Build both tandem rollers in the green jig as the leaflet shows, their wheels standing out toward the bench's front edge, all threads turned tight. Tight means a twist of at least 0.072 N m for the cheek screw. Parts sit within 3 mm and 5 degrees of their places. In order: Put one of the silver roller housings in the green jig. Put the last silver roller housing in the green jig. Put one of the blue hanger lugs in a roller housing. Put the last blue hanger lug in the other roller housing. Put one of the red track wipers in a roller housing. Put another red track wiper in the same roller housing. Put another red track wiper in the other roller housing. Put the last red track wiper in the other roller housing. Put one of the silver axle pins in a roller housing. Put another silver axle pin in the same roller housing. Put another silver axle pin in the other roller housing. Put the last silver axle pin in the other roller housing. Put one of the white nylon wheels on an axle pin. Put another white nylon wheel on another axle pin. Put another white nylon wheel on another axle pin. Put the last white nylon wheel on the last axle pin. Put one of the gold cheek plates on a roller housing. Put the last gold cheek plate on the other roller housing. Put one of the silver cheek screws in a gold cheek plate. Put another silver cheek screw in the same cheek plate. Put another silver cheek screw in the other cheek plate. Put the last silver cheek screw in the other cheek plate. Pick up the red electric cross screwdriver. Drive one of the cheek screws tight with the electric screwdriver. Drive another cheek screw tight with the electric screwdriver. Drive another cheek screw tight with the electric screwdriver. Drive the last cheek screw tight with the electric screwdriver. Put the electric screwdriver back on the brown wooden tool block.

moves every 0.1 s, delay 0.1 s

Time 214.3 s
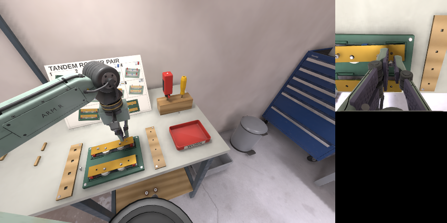C543 R456600327500600500595500531008e408552251 E482543

hold
R500503500
R500506500
R500507500
R500507500
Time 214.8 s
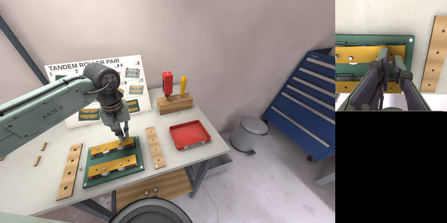C543 R456602327500600500595500531008e408552251 E482543

R500508500500501500500
R500510500
R500509500
R500508500
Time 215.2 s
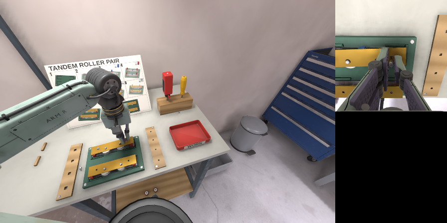C543 R456606327500600500595500530008e407554252 E482543

R500506500
R500506500
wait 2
R500501500
R500495500
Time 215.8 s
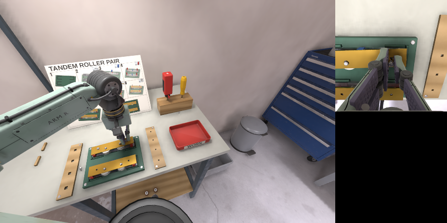C543 R456607327500600500595500530008e407555252 E482543

R500490500e502493499
R500488500e502492499
R500489500e502493499
R500490500
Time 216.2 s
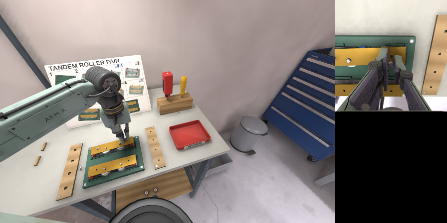C543 R456603327500600500595500530008e407553252 E482543

R500494500
R500498500
hold
hold
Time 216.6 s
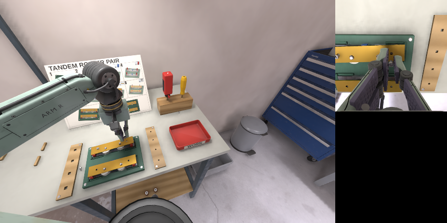C543 R456600327500600500595500530008e408552251 E482543

R500505500
R500510500
R500512500
R500511500
R500509500
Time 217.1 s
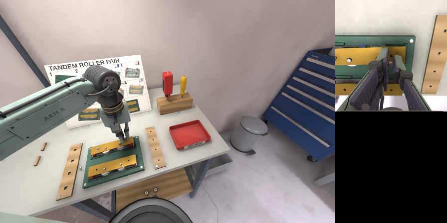C543 R456604327500600500595500530008e407553251 E482543

R500508500
R500506500
R500506500
hold
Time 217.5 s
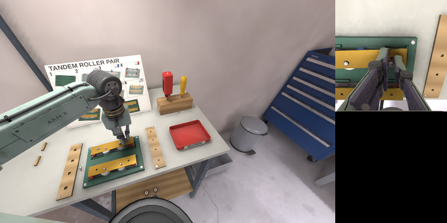C543 R456606327500600500595500530008e407555252 E482543

hold
R500500500
R500495500
R500490500
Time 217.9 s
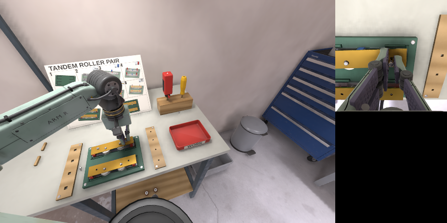C543 R456606327500600500595500530008e407555252 E482543

R500488500
R500489500e502492499
R500490500
R500493500
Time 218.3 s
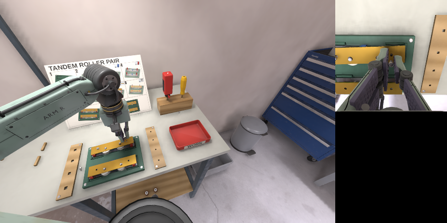C543 R456602327500600500595500530008e408553251 E482543

hold
hold
hold
R500503500
R500505500
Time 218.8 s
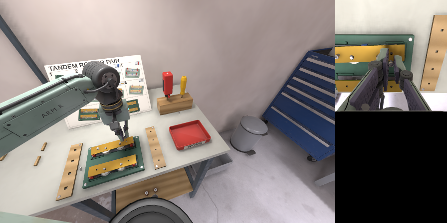C543 R456600327500600500595500530008e408552251 E482543

R500507500
R500507500
R500508500
R500510500
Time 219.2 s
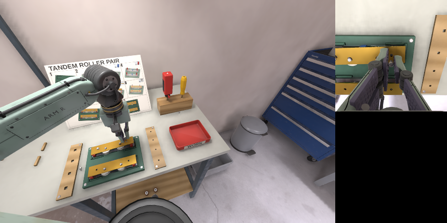C543 R456603327500600500595500530008e407553251 E482543

R500509500
R500508500
R500506500
R500506500
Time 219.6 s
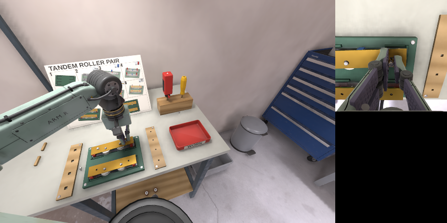C543 R456607327500600500595500530008e407555252 E482543

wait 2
R500501500
R500495500
R500490500
R500488500e503491499
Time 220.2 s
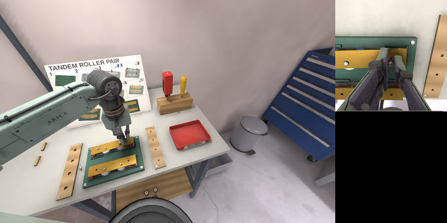C543 R456606327500600500595500530008e407555252 E482543

R500489500
R500490500
R500494500
hold
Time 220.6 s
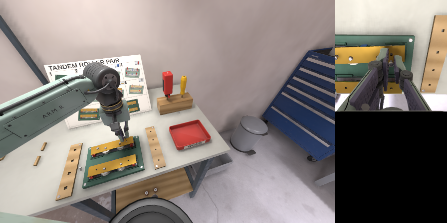C543 R456601327500600500595500530008e408552251 E482543

R500500500
hold
R500501500
R500505500500499500500
R500509500
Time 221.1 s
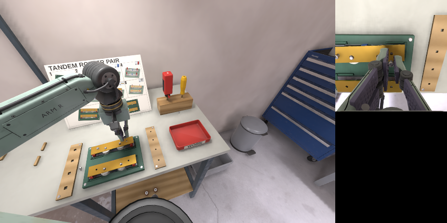C543 R456601327500600500595500530008e408551251 E482543

R500511500
R500511500
R500510500
R500508500
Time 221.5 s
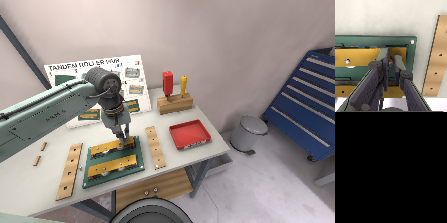C543 R456605327500600500595500531008e407553251 E482543

R500506500
R500505500
R500506500
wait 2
R500500500
R500494500
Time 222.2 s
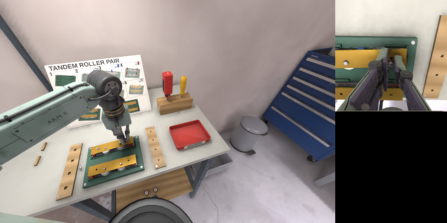C543 R456606327500600500595500531008e407555252 E482543

R500490500
R500488500
R500489500e502491499
R500490500
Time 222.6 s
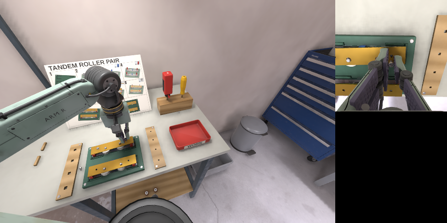C543 R456603327500600500595500531008e407553252 E482543

R500494500
R500498500
hold
hold
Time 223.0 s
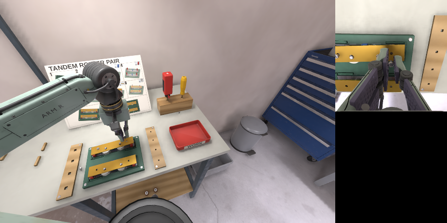C543 R456601327500600500595500531008e408551251 E482543

R500503500
R500505500
R500506500
R500506500500500501500
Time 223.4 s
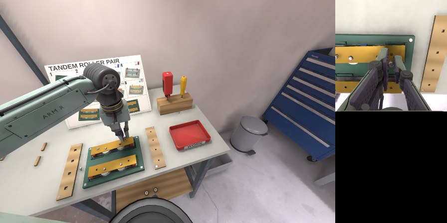C543 R456602327500600500595500531008e408552251 E482543

R500509500
R500510500
R500510500
R500507500
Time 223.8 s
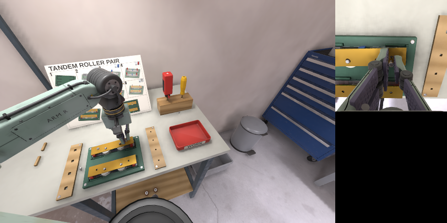C543 R456606327499600500595501531008e407553252 E482543

R500506500
R500505500
R500506501
hold
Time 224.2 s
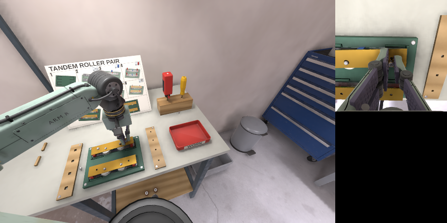C543 R456607327499600500595501531008e407554252 E482543

hold
R500500500
R500494500
R500490500
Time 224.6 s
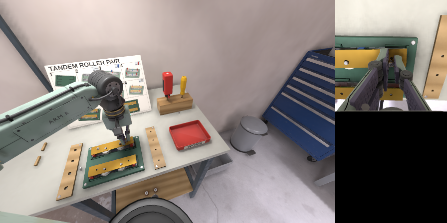C543 R456606327499600500595501531008e407554252 E482543

R500488500
R500489500500501500500
R500490500e502494498
Re501496498
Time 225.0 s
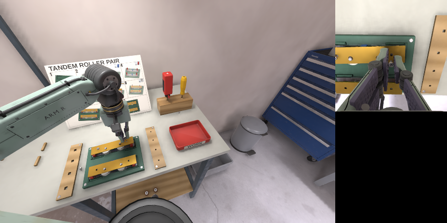C543 R456602327499600500595501530008e408553252 E482543

R500498500
hold
hold
R500504508
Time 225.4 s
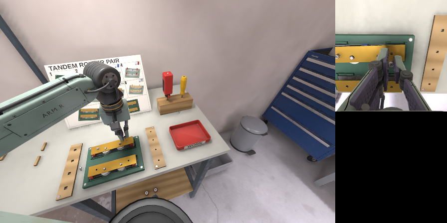C543 R456600327499600500595501530008e408551252 E482543

R501508517
R501510521
R501509520
R500509517e502501514
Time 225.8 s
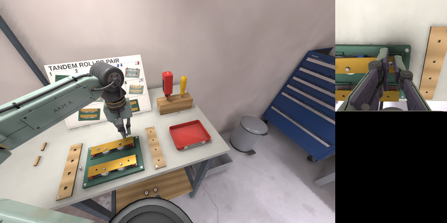C543 R457604334500600500595501530008e408553259 E482543

R500510515e502500512
R500511509
R501512503
R501508499
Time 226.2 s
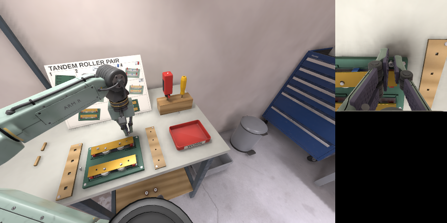C543 R457608339499600500595501530008e409553262 E482543

R501503497
R501500496
R501499495
R501500496
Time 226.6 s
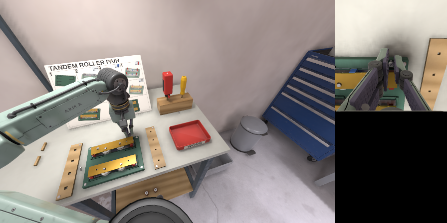C543 R457609337499600500595501530008e408554261 E482543

R501500496
hold
hold
hold
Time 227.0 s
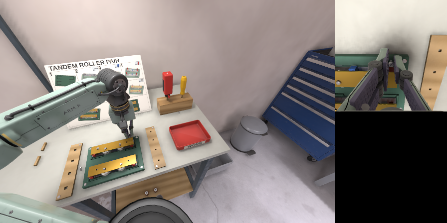C543 R457609336499600500595501530008e408554261 E482543

hold
R500499502
R499496503
R499490500
R499484495
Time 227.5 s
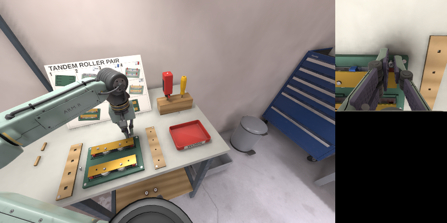C543 R457609337499600500595501530008e408554261 E482543

R499484488
R499488483500500499500
R498491480e499496479
R498492480
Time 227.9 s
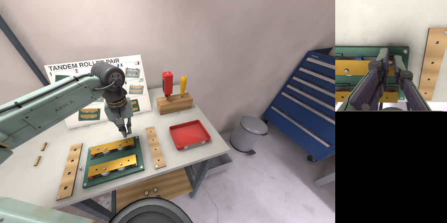C543 R457603332500600501595500530008e408552257 E482543

R499495487
hold
hold
hold
